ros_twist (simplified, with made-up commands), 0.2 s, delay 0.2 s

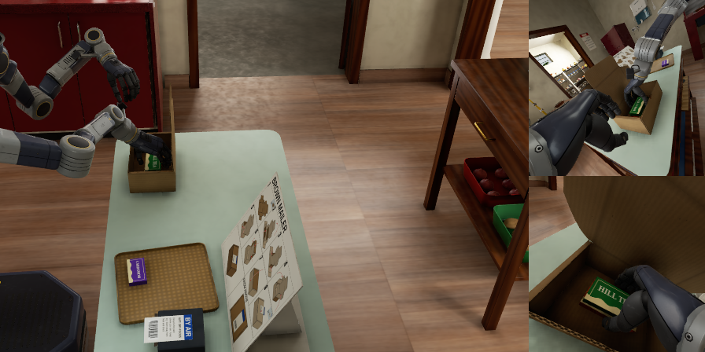R 545 180 781, 3 16 -99, 100 -2 3, 68, tips 15 5 124, 21 88 125, 4 88 126, -12 89 121, -27 91 109. L 448 369 913, 18 -42 -89, -58 69 -44, 36, tips 15 -21 125, 21 -72 125, 4 -72 125, -13 -72 121, -28 -75 109. Base. Camera 643 -1589 2054, 12 79 -60, 99 -13 4

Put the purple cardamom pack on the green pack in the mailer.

right_twist: {linear: {x: -0.052, y: -0.092, z: 0.179}, angular: {x: 0.00, y: 0.00, z: 0.00}}
right_gripper: {position: 0.068}
right_thumb: {thumb_x: 0.000, thumb_y: 0.000, thumb_z: 0.000}
right_index: {index_x: 0.000, index_y: 0.000, index_z: 0.000}
right_middle: {middle_x: 0.000, middle_y: 0.000, middle_z: 0.000}
right_ring: {ring_x: 0.000, ring_y: 0.000, ring_z: 0.000}
right_little: {little_x: 0.000, little_y: 0.000, little_z: 0.000}
left_twist: {linear: {x: 0.000, y: 0.000, z: 0.000}, angular: {x: 0.00, y: 0.00, z: 0.00}}
left_gripper: {position: 0.036}
left_thumb: {thumb_x: 0.000, thumb_y: 0.000, thumb_z: 0.000}
left_index: {index_x: 0.000, index_y: 0.000, index_z: 0.000}
left_middle: {middle_x: 0.000, middle_y: 0.000, middle_z: 0.000}
left_ring: {ring_x: 0.000, ring_y: 0.000, ring_z: 0.000}
left_little: {little_x: 0.000, little_y: 0.000, little_z: 0.000}
cmd_vel: {linear: {x: 0.000, y: 0.000}, angular: {z: 0.00}}
